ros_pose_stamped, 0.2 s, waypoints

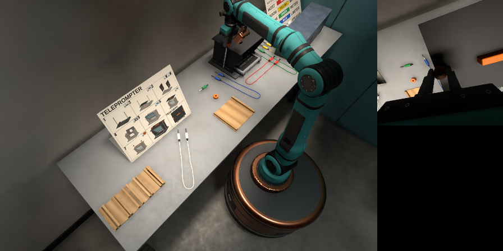R 616 -302 209, 0 -1 -100, -26 -96 1, 29. Base. Camera 216 742 1058, 29 -46 -84, -85 -53 0
pose: {position: {x: 0.6156, y: -0.3021, z: 0.2093}, orientation: {x: 0.991, y: -0.134, z: 0.002, w: 0.004}}
gripper: {position: 0.0290}
base: {forward: 0.0000, left: 0.0000, turn_left: 0.000}

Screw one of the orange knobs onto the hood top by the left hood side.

pose: {position: {x: 0.6147, y: -0.3020, z: 0.2099}, orientation: {x: 0.996, y: -0.090, z: 0.001, w: 0.000}}
gripper: {position: 0.0189}
base: {forward: 0.0001, left: 0.0001, turn_left: 0.000}
